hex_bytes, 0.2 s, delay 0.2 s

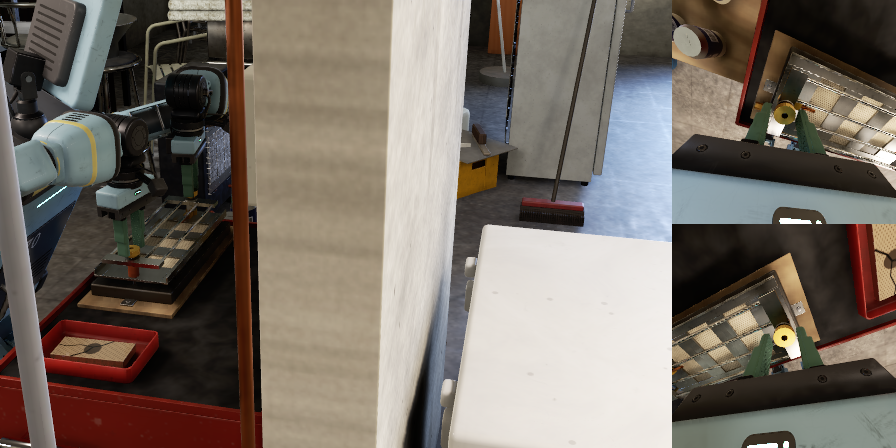R -362 685 1447, 0 100 0, -40 0 -92, 35. L -298 686 1737, -1 100 0, -7 0 -100, 35. Base. Camera 798, 1 40 91, 100 -1 0

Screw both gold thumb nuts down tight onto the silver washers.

80280480B801802251AF980180C8087FE802253AEB800800800
